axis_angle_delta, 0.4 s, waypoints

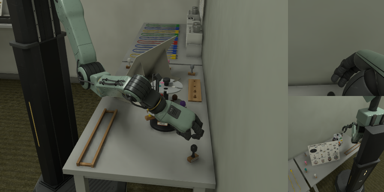R 701 -85 138, -1 48 -87, 100 1 -1, 53, tips 19 20 149, 31 92 150, 8 92 150, -13 49 79. Base. Camera 1007 -879 728, -46 75 -47, 86 52 0

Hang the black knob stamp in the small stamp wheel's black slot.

position: 2.4 -0.9 -1.8; rotation: -0.93 0.01 -0.37 9.5; gripper: 5.4; thumb: 0.0 0.0 0.0; index: 0.0 0.0 0.0; middle: 0.0 0.1 0.0; ring: 0.0 0.0 -0.1
base: 0.0 0.0 0.0
